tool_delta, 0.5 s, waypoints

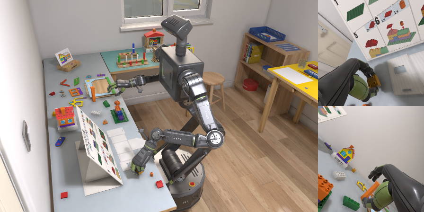R -298 998 1626, -70 71 -7, -65 -68 -33, 54, tips 15 12 124, 24 81 125, 6 81 125, -10 40 66, -21 39 59. L -72 1075 978, -1 100 -2, 72 2 69, 26, tips 15 -25 124, 24 -66 125, 6 -67 125, -10 -40 61, -21 -40 55. Base. Camera 1109, 2 56 83, 100 -3 0

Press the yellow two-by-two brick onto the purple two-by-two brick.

R500500500500500500501t500500500i500501500m500501500r500500500l500500500 L577536456525505508485t502481495i499511497m499510496r500499497l500500497
